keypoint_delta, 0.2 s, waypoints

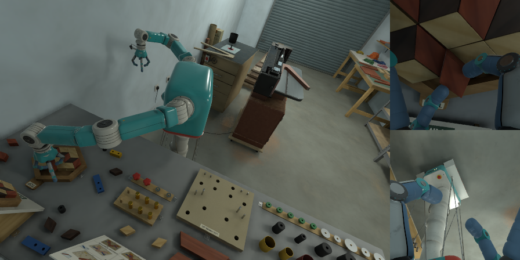R -273 653 1341, -1 100 0, 96 1 29, 40, tips 0 -27 112, 97 0 108, 0 27 111, -96 0 109. L -520 847 549, 0 100 0, 80 0 60, 27, tips 0 20 112, 92 0 112, 0 -20 112, -98 0 107. Base. Camera 893, 13 66 74, 98 -19 0

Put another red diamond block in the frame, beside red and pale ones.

R500500500t500500500i500500500m500500500r500500500 L500504499488500492512500510t500488492i500500500m500518488r499500499 B500500500
